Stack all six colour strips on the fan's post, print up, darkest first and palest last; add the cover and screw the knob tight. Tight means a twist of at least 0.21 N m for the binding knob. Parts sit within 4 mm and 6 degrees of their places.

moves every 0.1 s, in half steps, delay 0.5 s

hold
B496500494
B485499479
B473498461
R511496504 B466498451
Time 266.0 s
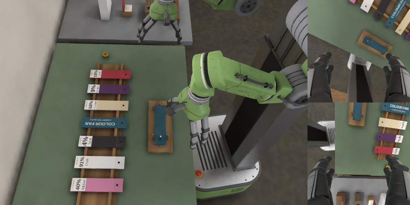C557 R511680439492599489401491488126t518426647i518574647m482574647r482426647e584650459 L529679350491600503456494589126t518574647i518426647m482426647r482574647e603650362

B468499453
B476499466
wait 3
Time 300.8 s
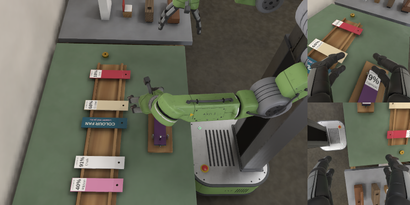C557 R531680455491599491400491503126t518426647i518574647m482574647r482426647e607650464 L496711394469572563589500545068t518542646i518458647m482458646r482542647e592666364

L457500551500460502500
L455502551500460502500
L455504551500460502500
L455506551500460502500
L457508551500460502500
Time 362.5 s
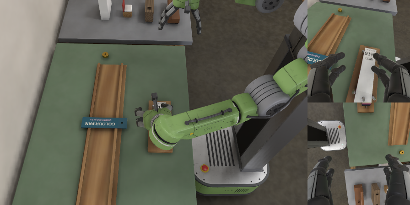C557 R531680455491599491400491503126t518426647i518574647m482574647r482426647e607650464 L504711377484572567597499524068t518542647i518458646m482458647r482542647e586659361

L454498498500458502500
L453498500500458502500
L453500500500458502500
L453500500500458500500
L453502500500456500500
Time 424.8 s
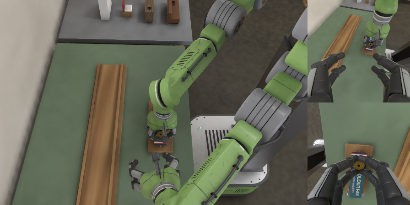C557 R513717358500600500400500496000t519494646i518505645m482506645r482495645e560638418 L504682317482570569597500525067t518542647i518459647m482458647r482542646e568634331

Rt500494500i500506500m500504500r500495500
Rt499489501i500512501m500510501r500489501
Ri500513502m500511501r500488502
Rt500494501i500512502m500511501r500489502
Rt500498500i500505501m500505501r500496501
Ri500501500m500501500
hold
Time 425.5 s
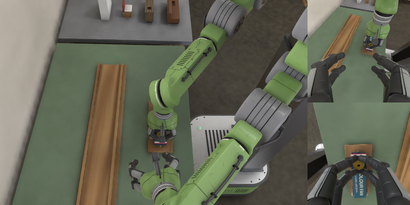C557 R513717358500600500400500501001t519490646i518507645m482509646r482492645e560637418 L504682317482570569597500525067t518542647i518459647m482458647r482542646e568634331

R502496502500492500500i500499500e500506500
R502494502500476500500m500499500
R502494502500442500500i500499500
R502496502500412500500
R504500503500396500500
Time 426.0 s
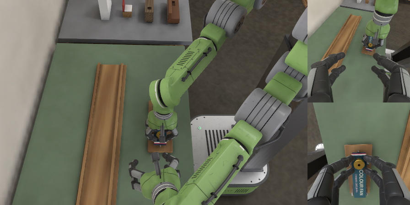C557 R513717358500600500400500501021t518482647i518519647m482519647r482481647e560637418 L504682317482570569597500525067t518542647i518459647m482458647r482542646e567634331

R504500503500392500500
R504498503500390500500
R502498502500390500500
R502500502500390500500
R502498502500390500500
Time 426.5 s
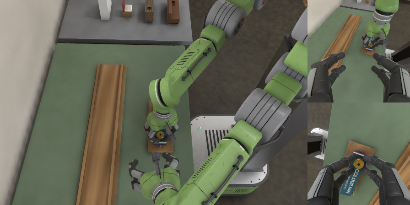C557 R513716358500600500410500456020t518482647i518518647m482518647r482481647e560639418 L504682317482570569597500525067t518542647i518459647m482458647r482542646e568634331

R502498502500392500500
R502498502500392500500
R502498502500392500500
R502498502500392500500
R504498503500392500500
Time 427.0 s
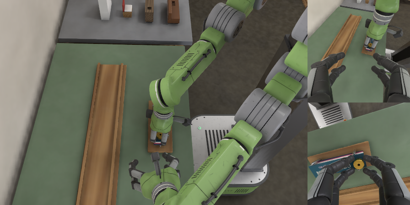C557 R513716358500600500496500400020t518482647i518518647m482518647r482481647e561643418 L504682317482570569597500525067t518542647i518459647m482458647r482542646e567634331

R502498502500390500500
R502500502500390500500
R502498502500390500500
R502498502500392500500
R502498502498392502500
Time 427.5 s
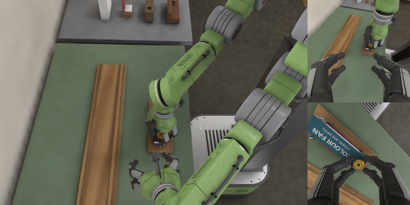C557 R513716358500600500580500440020t518482647i518518647m482518647r482481647e561646419 L504682317482570569597500525067t518542647i518459647m482458647r482542646e567634331

R504498503498392500500
R504498503500390500500
R502496500500390502500
R502500502500398502500
R502500502500434500500
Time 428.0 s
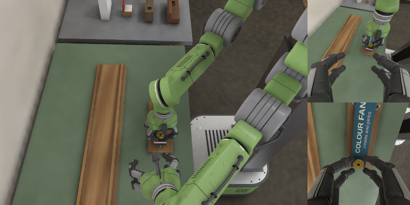C557 R513716358500600500597500522020t518482647i518518647m482518647r482481647e561648419 L504682317482570569597500525067t518542647i518459647m482458647r482542646e567634331

hold
Re500518500
hold
hold
hold
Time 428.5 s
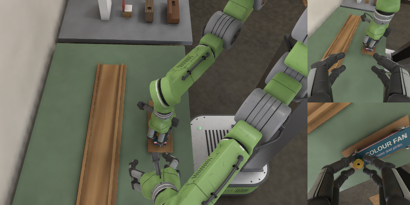C557 R513716358500600500541500591020t518482647i518518647m482518647r482481647e561651419 L504682317482570569597500525067t518542647i518459647m482458647r482542646e567634331

R501502504500496500500t500503500i500497500m500497500r500504500
R501504504500494500500t500505500i500494500m500495500r500506500
R502504502t500505500m500495500r500506500
R502500502500498500500t500505500i500494500m500495500r500506500
Rt500505500i500494500m500495500r500506500
R502498502500502502500t500505500i500494500m500494500r500506500
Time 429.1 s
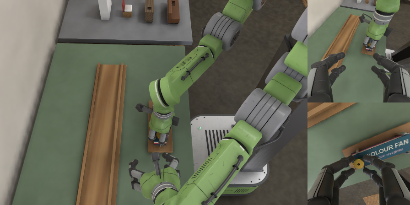C557 R513716358500600500536500593020t518482647i518518647m482518647r482482647e561652419 L504682317482570569597500525067t518542647i518459647m482458647r482542646e567634331

R502498502500516502500t500505500i500494500m500494500r500507500
R504498503500534500500t500501500i500497500m500499500r500504499
R502500502500564500500t500505497i500493496m500493496r500508495
R502500502500592500500t500509495i500488493m500487493r500513493
R502498502500606500500t500510495i500487493m500486493r500514493
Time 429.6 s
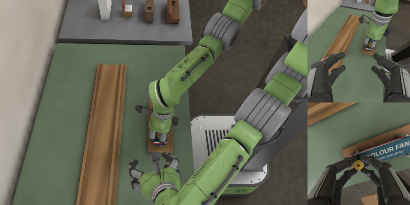C557 R513717358500600500533500594004t518490647i518510647m482511647r482490647e561652419 L504682317482570569597500525067t518542647i518459647m482458647r482542646e567634331

R502496502500608500500t500510496i500487494m500486494r500514494
R502496502500608500500t500511495i500485493m500485493r500515493
R502496502500608500500m500486493r500514493
R502496502500608502500
R502498502500608502500
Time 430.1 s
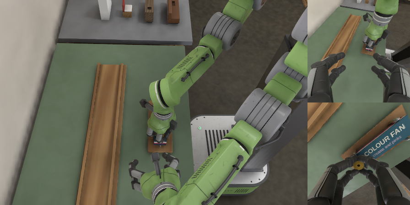C557 R513717358500600500569500572000t519493646i518505646m482508646r482494646e561651419 L504682317482570569597500525067t518542647i518459647m482458647r482542646e568634331

R502498502498608500500i500487493m500487494
R502496502498608500500
R502496502500610500500
R502498500500610500500
R502498500500608500500
